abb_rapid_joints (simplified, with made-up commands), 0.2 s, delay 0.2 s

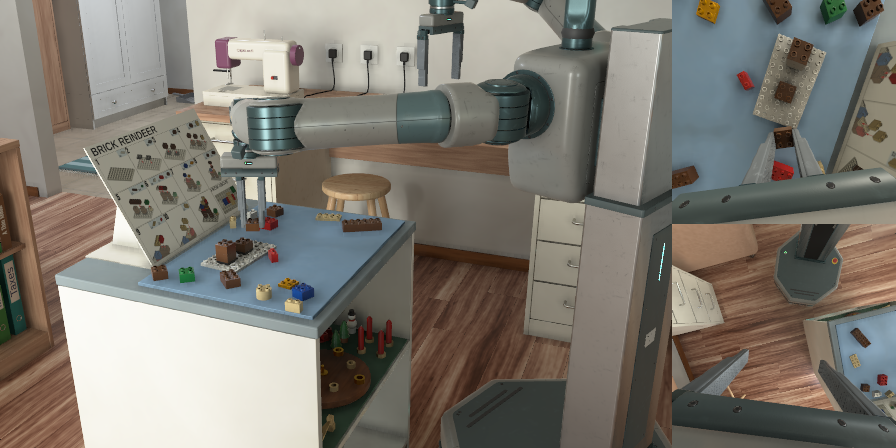R joints 117 33 -89 110 -64 97 -102, 507 -127 330, 0 0 -100, 0 100 0, 128. L joints 92 62 -100 96 90 -81 -11, 599 446 58, 1 0 -100, 71 70 1, 30. Torso joints 591. Camera -719 1439 685, 67 -65 -36, -70 -72 -2
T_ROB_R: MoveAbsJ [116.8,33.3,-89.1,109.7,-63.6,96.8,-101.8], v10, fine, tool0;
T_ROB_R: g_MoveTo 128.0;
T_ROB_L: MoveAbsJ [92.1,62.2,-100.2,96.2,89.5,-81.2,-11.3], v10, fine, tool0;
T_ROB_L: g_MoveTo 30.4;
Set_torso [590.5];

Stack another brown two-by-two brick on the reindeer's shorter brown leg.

T_ROB_L: MoveAbsJ [93.5,69.9,-98.8,99.0,90.2,-84.2,-36.9], v200, fine, tool0;
T_ROB_L: g_MoveTo 1.4;
